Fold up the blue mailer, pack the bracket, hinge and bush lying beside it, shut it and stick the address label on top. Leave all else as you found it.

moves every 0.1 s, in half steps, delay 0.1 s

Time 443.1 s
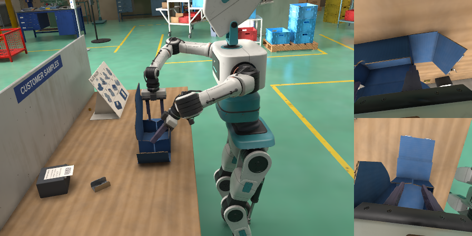C525 R459681637500600499600500500059e486595704 L457683581435576500500500400000e503607510

L527566488
hold
hold
L517532493e498490502
L508498499e496468502
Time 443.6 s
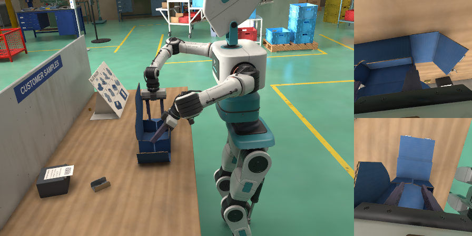C525 R459681637500600499600500500059e486595704 L457683582436576500500500400000e503607510

Re500508502 L502456494500500480500e509454487
L499422482503500482500e527442468
L502436452506502476500
L504468424509502469500
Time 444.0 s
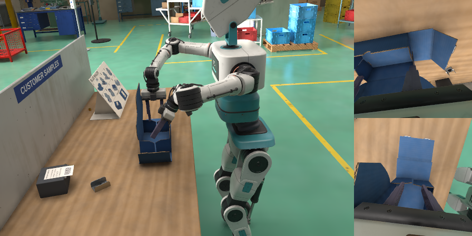C525 R459681637500600500600500501059e486595704 L459674580445584501500501400000e505598508

L503488412511502465500
L501496410511502465500
L503500410509502465500
L503504412509504465500
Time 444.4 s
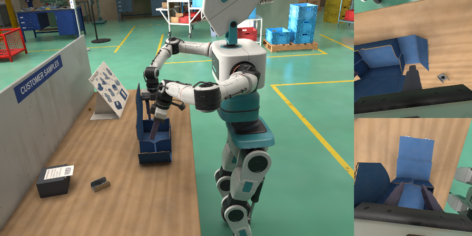C525 R459681637500600500600500500059e486595704 L459669562467594508500508400000e521594494

L503520418509504465500
L504542430509502467500
L501568458506502476500e487516507
L499590484503502486500
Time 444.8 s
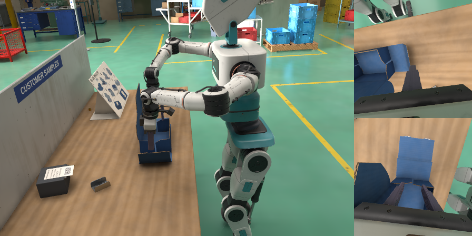C525 R459681637500600500600500500059e486595704 L460673544493598516501516401000e526597490

L500596500
L500590506498500498500
L499572508
L497550508
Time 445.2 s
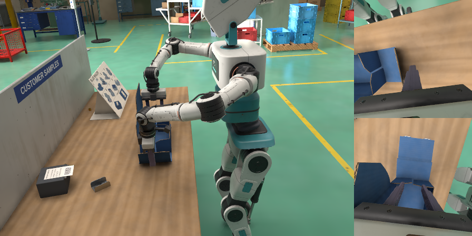C525 R459681637500600500600500500059e486595704 L460693542500598518502518402000e521603493

L500526506
hold
L498502500
hold
